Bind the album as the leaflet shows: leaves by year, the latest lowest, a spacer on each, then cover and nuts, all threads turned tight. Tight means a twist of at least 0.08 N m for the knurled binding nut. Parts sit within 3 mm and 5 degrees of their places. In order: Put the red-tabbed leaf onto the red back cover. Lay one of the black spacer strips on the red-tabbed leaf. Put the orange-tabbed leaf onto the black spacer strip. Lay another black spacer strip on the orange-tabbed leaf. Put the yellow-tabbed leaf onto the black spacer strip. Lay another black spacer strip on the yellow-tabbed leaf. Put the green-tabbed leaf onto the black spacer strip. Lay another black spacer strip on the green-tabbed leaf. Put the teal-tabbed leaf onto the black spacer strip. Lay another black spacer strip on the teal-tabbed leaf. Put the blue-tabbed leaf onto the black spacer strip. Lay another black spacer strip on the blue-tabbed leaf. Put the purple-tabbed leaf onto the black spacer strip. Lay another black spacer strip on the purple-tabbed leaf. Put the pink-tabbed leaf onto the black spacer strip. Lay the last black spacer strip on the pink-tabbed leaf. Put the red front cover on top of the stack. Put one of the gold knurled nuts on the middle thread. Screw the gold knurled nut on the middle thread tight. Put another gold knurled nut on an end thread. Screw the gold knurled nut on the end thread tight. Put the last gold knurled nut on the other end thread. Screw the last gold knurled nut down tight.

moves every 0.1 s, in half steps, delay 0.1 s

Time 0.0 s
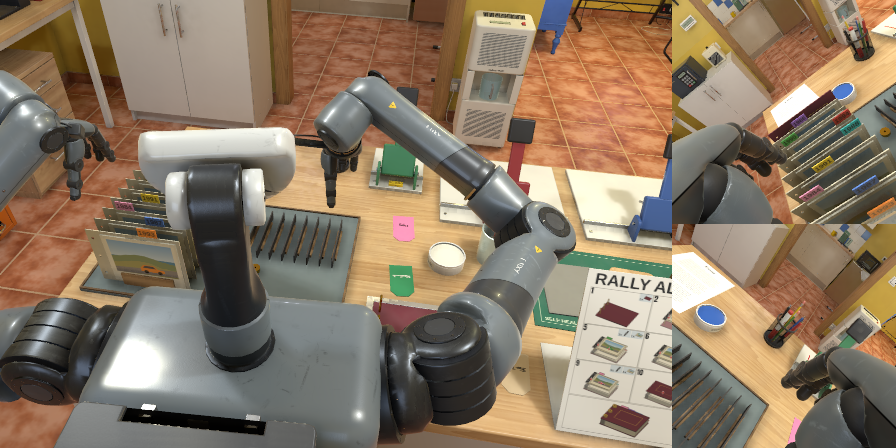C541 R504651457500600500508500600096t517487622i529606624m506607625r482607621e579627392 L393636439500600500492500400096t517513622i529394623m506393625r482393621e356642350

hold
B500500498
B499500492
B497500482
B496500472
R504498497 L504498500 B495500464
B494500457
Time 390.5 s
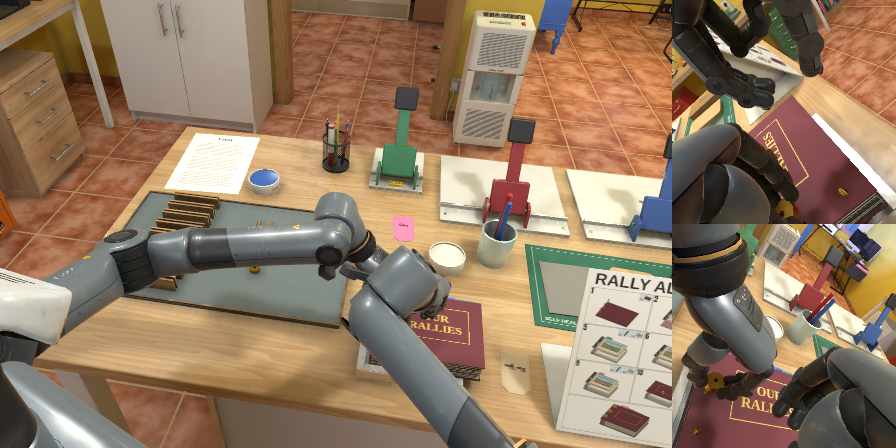C541 R539670389500600500556500583030t516523623i526570625m506570625r487540567e561639285 L528688410500600500401500515014t517468624i525439625m506435624r486457556e419653400

L497502501
L496508500
L496510500
L497510501
L499510502
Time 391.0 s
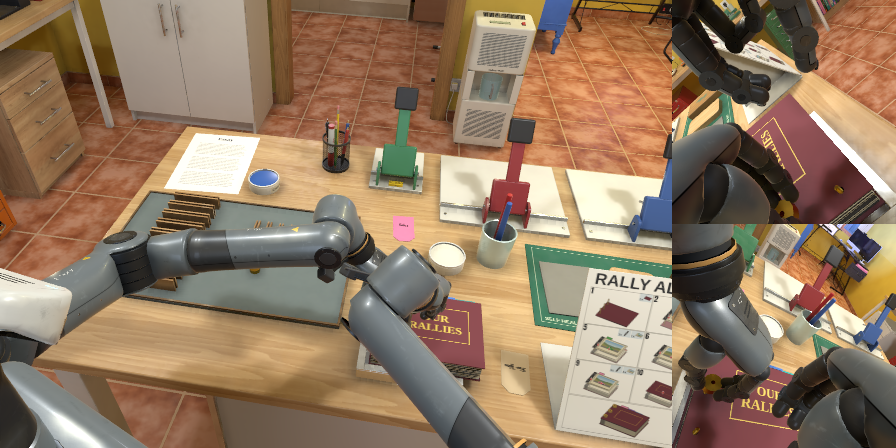C541 R539670389500600500556500583030t516523623i526570625m506570625r487540567e561639285 L527690410500600500401500515014t517468624i525440625m506435624r486457556e418654400

L500508500
L500508500
L500508500
L500506500
L498506499
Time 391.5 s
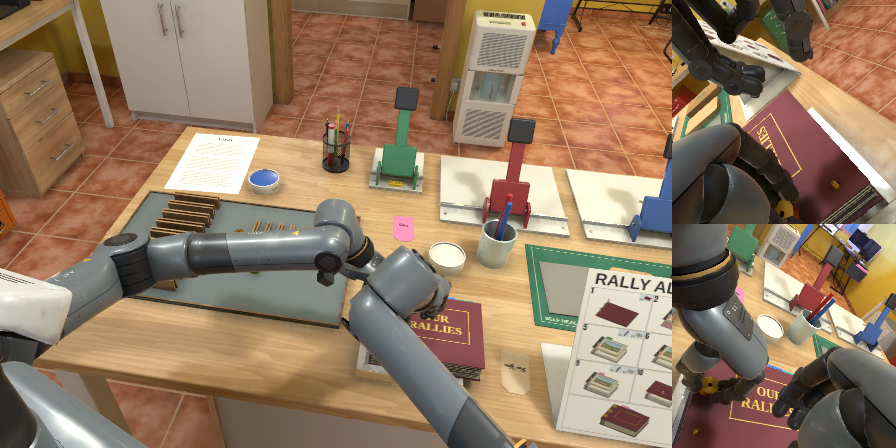C541 R539670389500600500556500583030t516523623i526570625m506570625r487540567e561639285 L527692410500600500401500515014t517468624i525440625m506435624r486457556e418655400

hold
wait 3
Lt501488496
Rt500497500i500503500m500503500 Lt500494498i500502499m500504498
Lt500500501i500501500m500501500
Lt500501500i500499500m500499500
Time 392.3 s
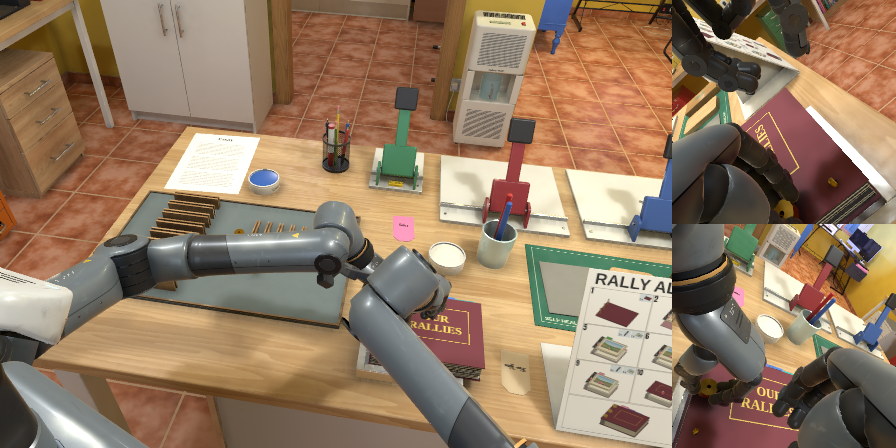C541 R539670389500600500556500583033t516522623i526571625m506571625r487540567e561639285 L527693410500600500401500515015t517469623i525439624m506435624r486457556e418656400

Lt500501500i500498500m500498500
Lt500502500i500498500m500498500
Lt500503500i500497500m500498500
Lt500509500i501491500m500492500r500501504
Li501491500r500501505
Lm500496500r500501505
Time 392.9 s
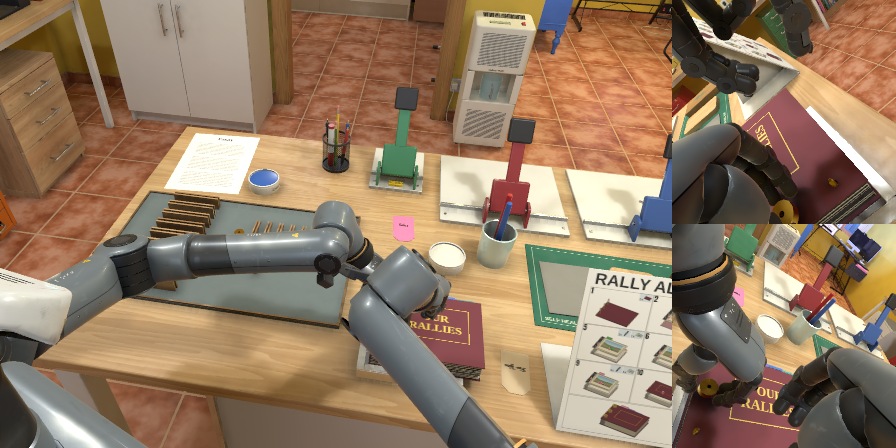C541 R539670389500600500556500583036t516521623i526573625m506573625r487540567e561639285 L527693410500600500401500515030t517476624i525432625m506428625r487458558e418656400

Lm500501500r500501505
Li500499500r500501505
Lm500501500r500501504
hold
hold
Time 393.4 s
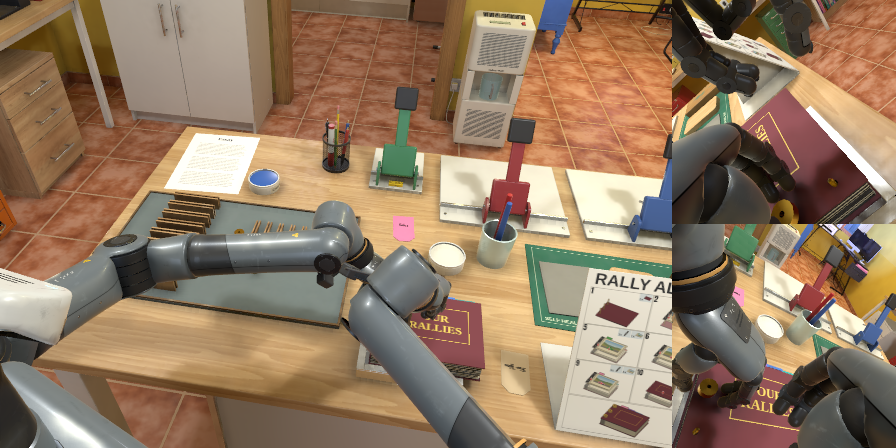C541 R539670389500600500556500583036t516521623i526573625m506573625r487540567e561639285 L527693410500600500401500515036t516479624i526427625m506427625r487460566e418656400

R499500502500496500500 L500492500
R497504505500492500500 L496478503
R494508515500484500500 L477472515e478484511
R490512524500476500500 L448478536500498500500
R484516530500468500500 L425494554498498499500
R482520536501466498500 L415514560498498499500
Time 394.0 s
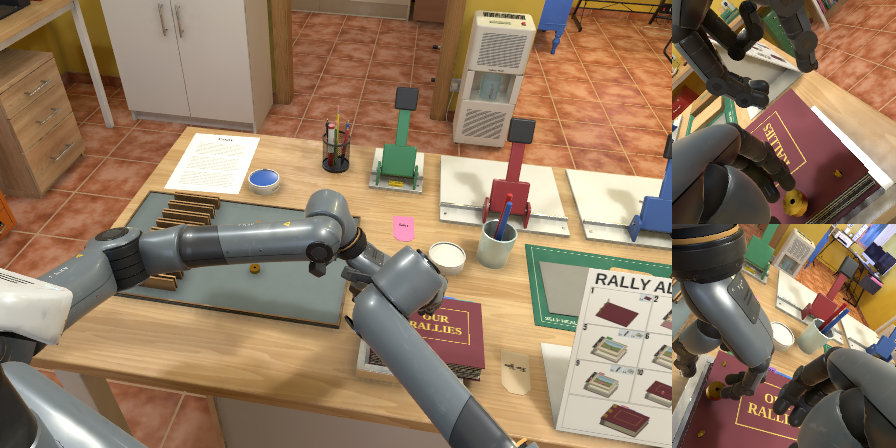C541 R538672392500600499546500589036t516521623i526573625m506573625r487540567e561640287 L522688414500600501401500515036t516479624i526427625m506427625r487460566e413654402

R483524536501464498500 L413526561497498501500
R483528536500464500500 L413526561497498501500
R485528533502464501500e496506521 L411520560
R484522530502464501500e496504521 L408514561499498502500
R484514528502464501500 L408506561499496502500
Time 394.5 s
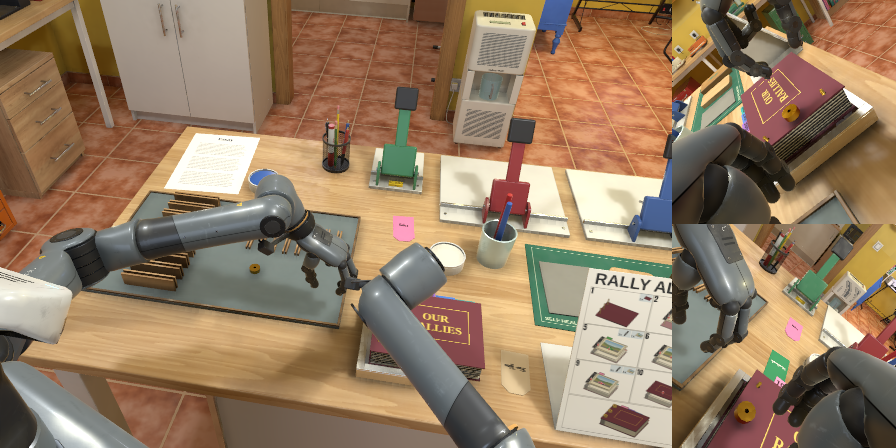C541 R534679401501600499514500599036t516521623i526573625m506573625r487540567e560644292 L498693430501600500401501513036t516479624i526427625m506427625r487460566e393657404

R485510526501464503500 L408502561500496500500e439490496
R487510525501466503500 L410500562500496500500e444482496
R488512523500468500500 L410500562499496502500e450486492
R491518518500472500500 L411504560499496502500e457492491
R494522512500482500500 L415514555499496502500
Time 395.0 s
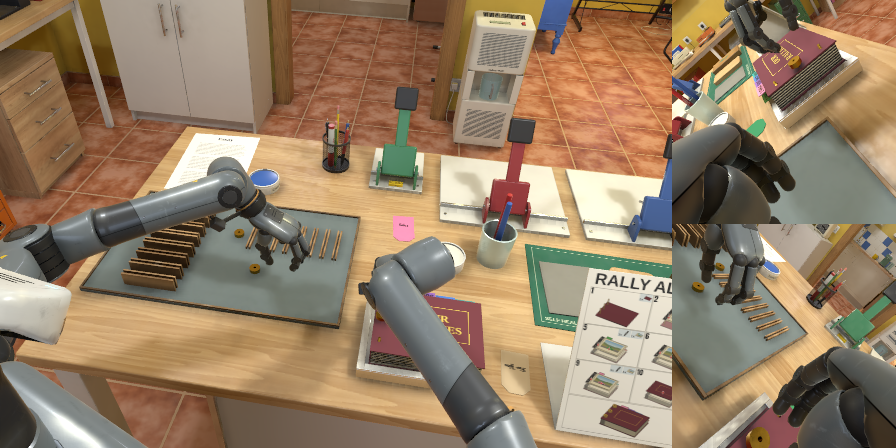C541 R530682409501600500481501598036t516521623i526573625m506573625r487540567e559645299 L473694446501600500400501509036t516479624i526427625m506427625r487460566e377655402

R497520505500468500500 L432522544499496502500
R500508500500434500500 L462524526
R503500499501408503500 L486522511
R503498499501394503500 L496514503
R502496501502390501500
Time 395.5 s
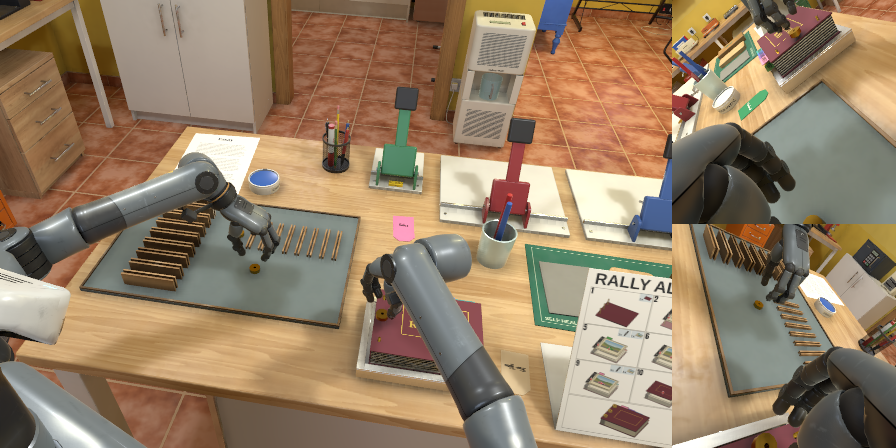C541 R529686410501600500437501577036t516521623i526573625m506573625r487540567e556647305 L458699456500600500400500507036t516479624i526427625m506427625r487460566e371655401

R499496502500388500500
R500496500500388500500
R502498501500388500500
R502498501498406499500
R498498499498448499500
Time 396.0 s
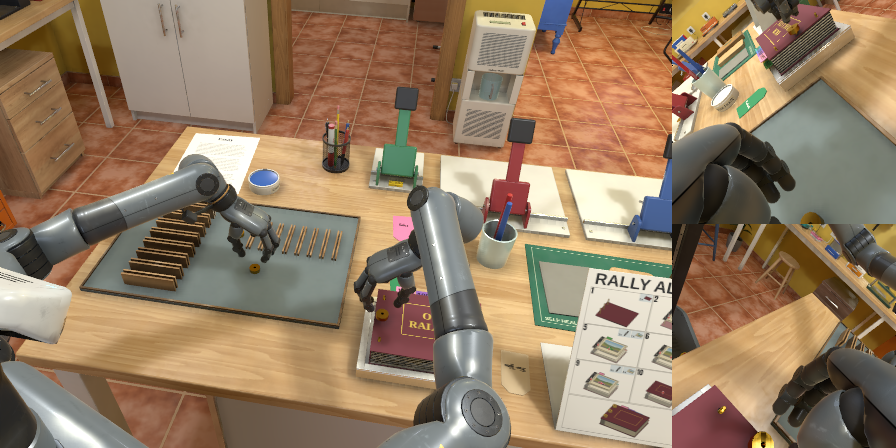C541 R530686410500600502401500485036t516521623i526573625m506573625r487540567e541644331 L458700456500600500400500507036t516479624i526427625m506427625r487460566e371655400

hold
hold
hold
hold
R500508500t501502500i500498500m500498500
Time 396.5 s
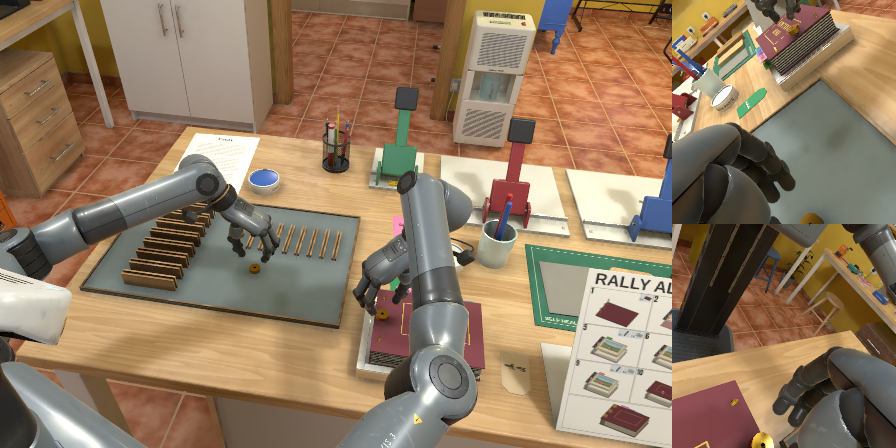C541 R529686410500600501407500463036t516521623i526573625m506573625r487540567e535641337 L458700456500600500400500507036t516479624i526427625m506427625r487460566e371655400

R500516500t501503500m500499500
R501526498t501508499i500496499m500497499r500500498
R501532498t500501500i500499500m500499500r500501500
R501528498t500505499i500497499m500496499r500500499
R501520498t500498501i500500501m500500501r500500501
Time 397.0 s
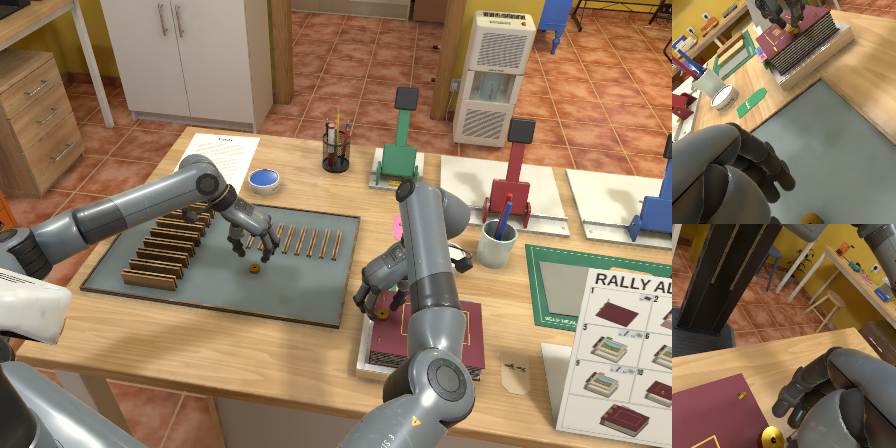C541 R530691410500600501407500463028t517526623i526570624m506570624r487540566e534644337 L458700456500600500400500507036t516479624i526427625m506427625r487460566e371655401

R501510498t500503500i500499500m500499500r500499500
Rt500497501i500501501m500501501r500500501
Ri500501500
Rt500503500i500495500m500495500
hold
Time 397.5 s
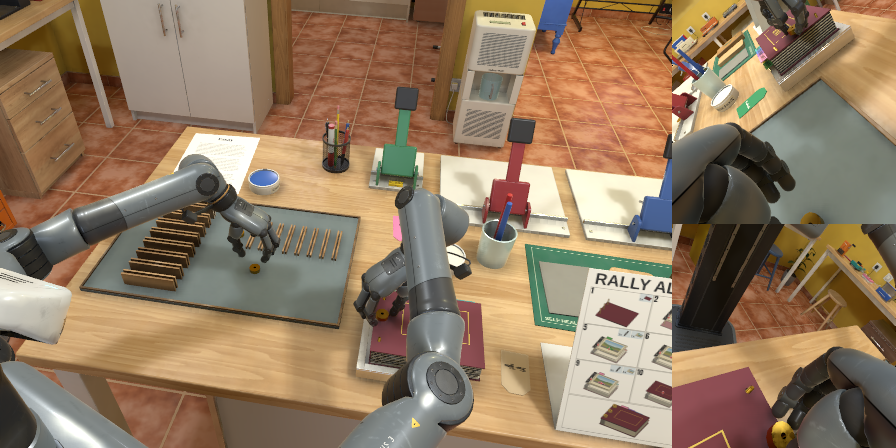C541 R530694410500600501407500463029t517524624i526570625m506570625r487540567e534645337 L458700456500600500400500507036t516479624i526427625m506427625r487460566e371655401

Rt500505500i499494500m500494500
R500500500t500504500i499495500m500495500
Rt500499500i499495500m500499500
Rt499500500i500499500m500498499
Rt500507498i500497499m500496498r500500499
Rt501512497i500495498m500494498r500500497
Rm500494498
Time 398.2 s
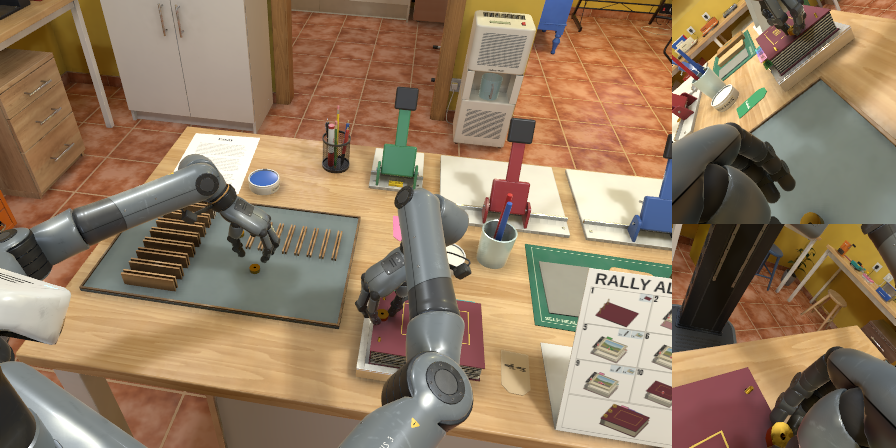C541 R530694410500600501407500463018t517529624i525562625m506564625r487540567e534645337 L458700456500600500400500507036t516479624i526427625m506427625r487460566e371655400

Ri500495498r500500497
Rm500494498r500500497
Rr500500497
Rr500500497
R500500500500524500500e525502477
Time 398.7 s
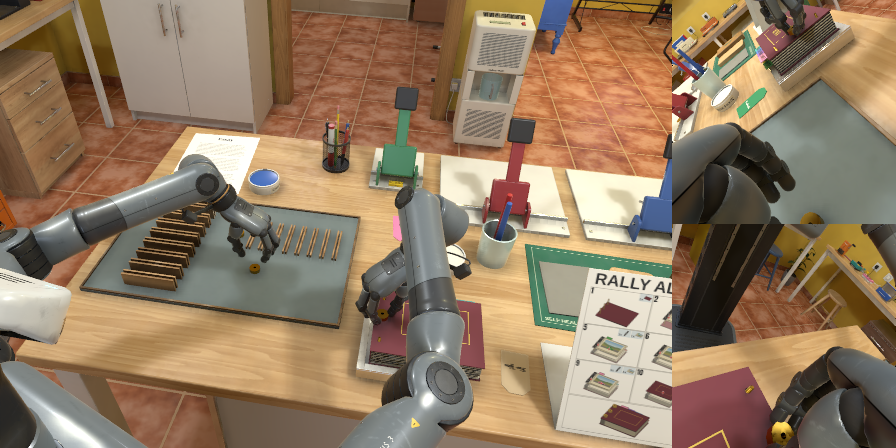C541 R530694410500600501407500463016t517530623i525562624m506563625r487540562e534645337 L458700456500600500400500507036t516479624i526427625m506427625r487460566e371655400

R500500500498568499500r500501497
R499500497498600499500t501511497i500494499m500494498
R500500496500610500500t501513496m500493497r500501498
R499500497500614500500t501514496i499493498m500492497r500501498e567514388
R499502497500612500500t502514496m500491497
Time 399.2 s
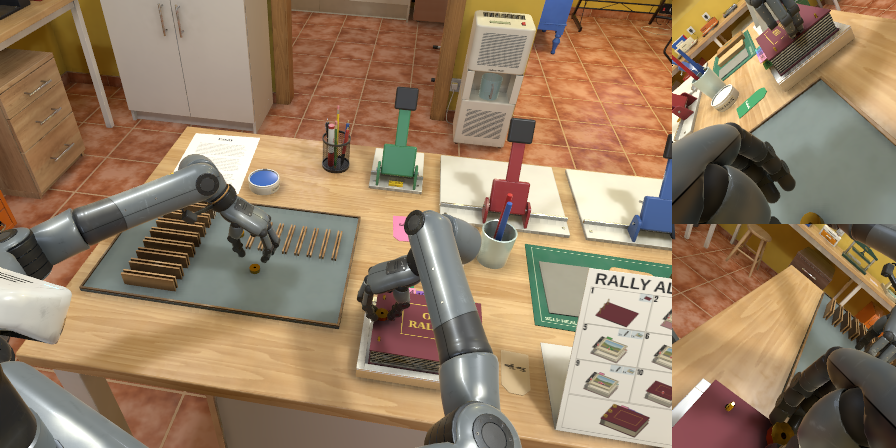C541 R529694410501600500404501526016t517530623i525562625m506564625r487541558e549650319 L458700456500600500400500507036t516479624i526427625m506427625r487460566e371655400

R499502497502608501500i499492497r500501499
R499502497502602501500
R499502497500600500500e511512456
R501502498500600500500
R500502500500602500500
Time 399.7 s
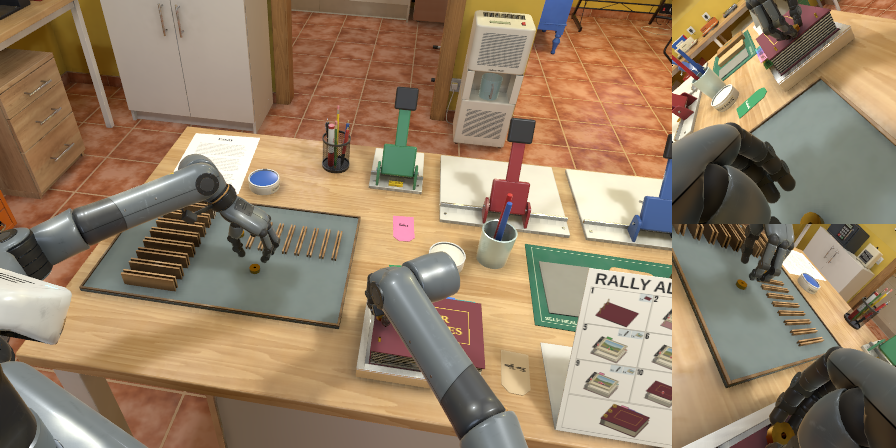C541 R529694410501600499468501595015t517531623i525562624m506564625r486543556e557651300 L458700456500600500400500507036t516479624i526427625m506427625r487460566e371655400

R500502500500606500500
R500502500501610498500
R500502500499610497500
R500502500499612497500t501511497i500494498m500493497
R503502499499614497500t500504499i500498499m500498499e445518584
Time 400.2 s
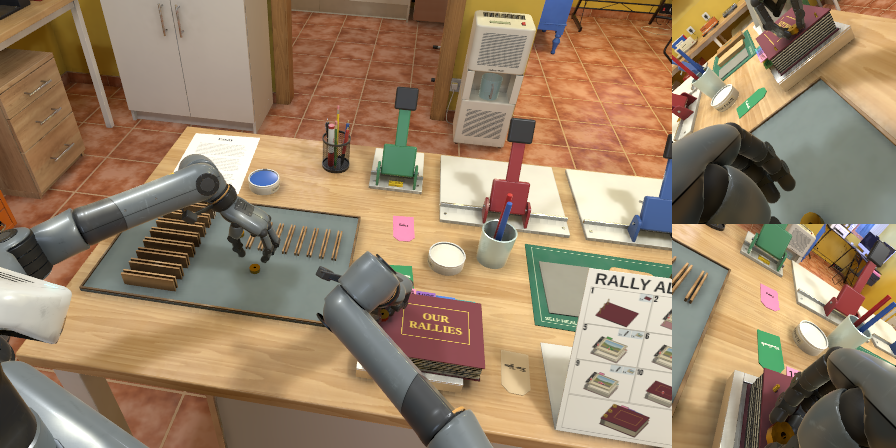C541 R529694411499600500561501579015t517531623i525562624m506563625r486543556e552658308 L458700456500600500400500507036t516479624i526427625m506427625r487460566e371655401

R501500498498604499500t500499500i500501500m500501500
R501500498496564498500t500499500i500501500m500502500
R499500497499522497500t500499500i500502500m500502500
R499500497499504497500t500498500i500502500m500502500
Rt500495500i501506500m500505500r500499502
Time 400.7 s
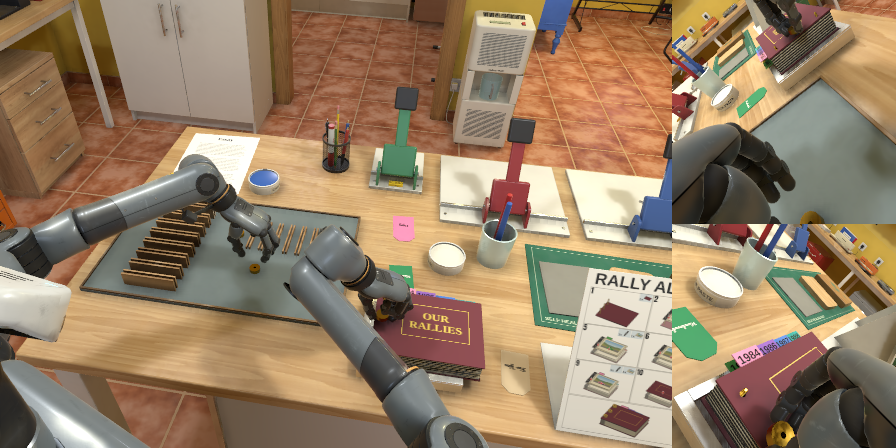C541 R529694411500600500598500520020t517528623i525564624m506566625r486543556e541662323 L458700456500600500400500507036t516479624i526427625m506427625r487460566e371655400

R500500500i501506500r500499505
Rr500498506 L499500502
R500500500500492500500i500501500r500498506
R500500500501454503500r500499505
R500500500501414503500r500500504e553484435
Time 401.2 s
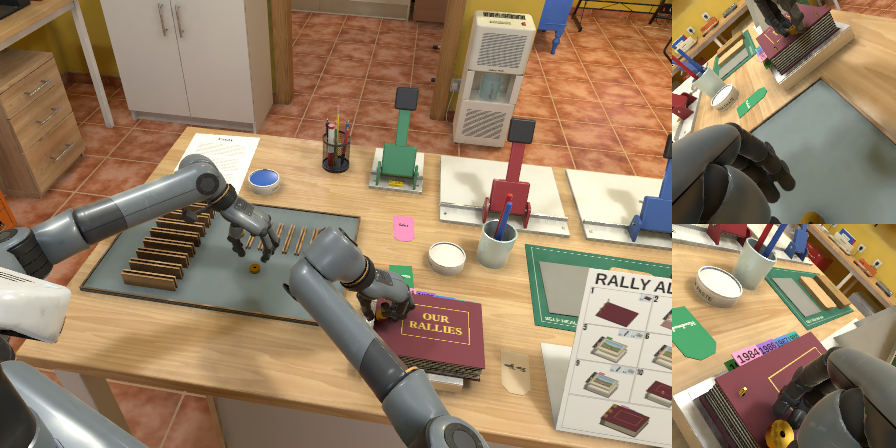C541 R529694411500600499598500522030t517524623i526570625m506570625r487540563e542661323 L458700456500600500400500507036t516479624i526427625m506427625r487460566e371655401

R499498497502394501500
R500498496502388501500m500499500
R499500497501388503500e541470429
R499500497501390503500
R501498498501396503500
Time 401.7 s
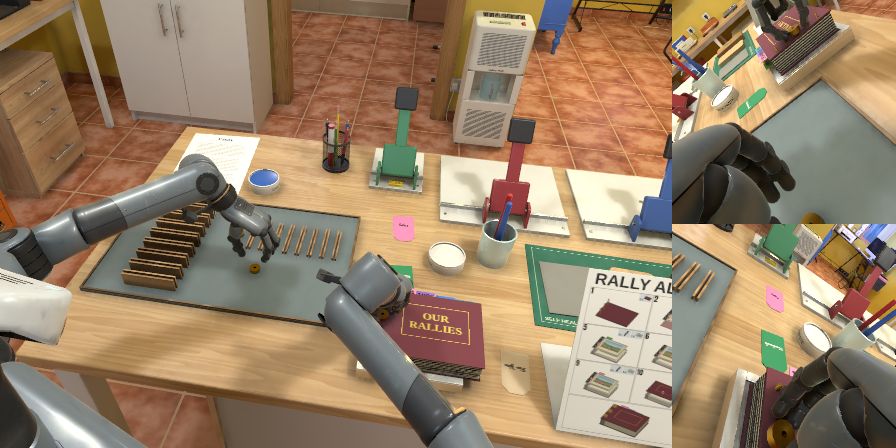C541 R529694410500600499540501592030t517524623i526570624m506570625r487540566e554656304 L458699456500600500400500507036t516479624i526427625m506427625r487460566e371655401

R501498498502400501500e515464480
R503498499503402504500
R504498500501404503500
R502498501501400503500
R500498500501396503500
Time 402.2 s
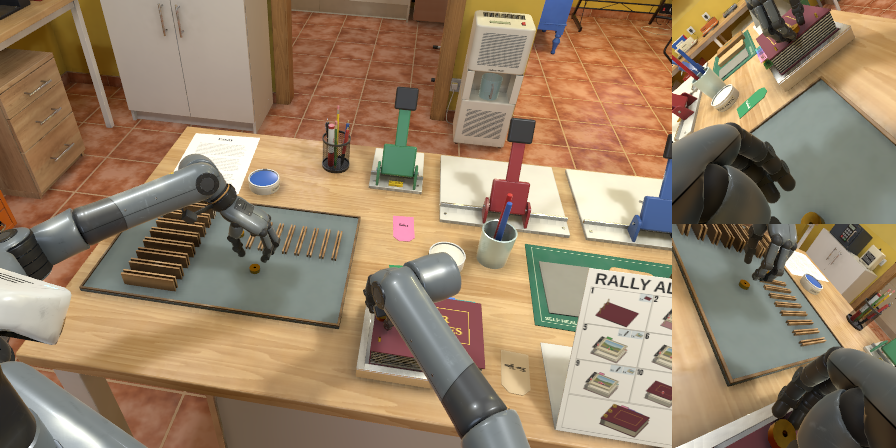C541 R529694410501600499450501587029t517524623i526570624m506569625r487540567e557649302 L458700456500600500400500507036t516479624i526427625m506427625r487460566e371655401

R500498500501390503500
R499496502501388503500
R499498502501388503500t500504500i500496500m500495500
R501498503500390500500
R500498500500408500500t500504500i500496500m500494500
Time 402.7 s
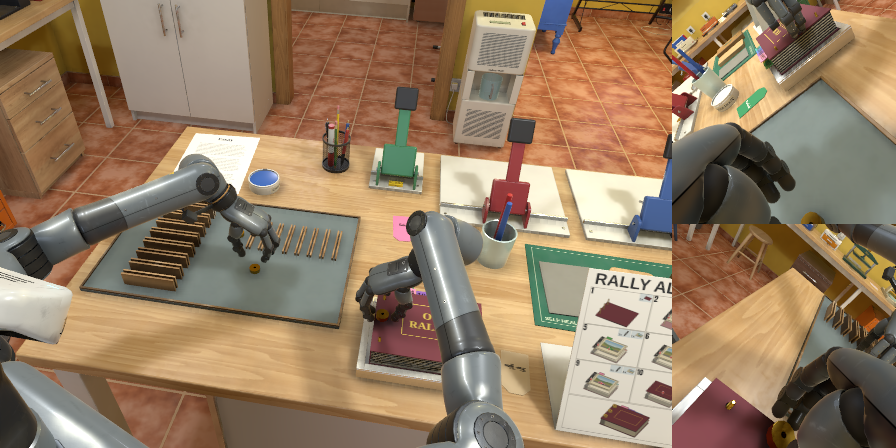C541 R530694410500600501400500504028t517524623i526569625m506568625r487540567e545648325 L458700456500600500400500507036t516479624i526427625m506427625r487460566e371655401

R498496499498452499500t500503500i500496500m500494499
Rt500503500i500496500m500494499
Rt500499500i500495500m500499500
Ri500495500
R500500500500522500500t500503500i500499500m500497499e524500479
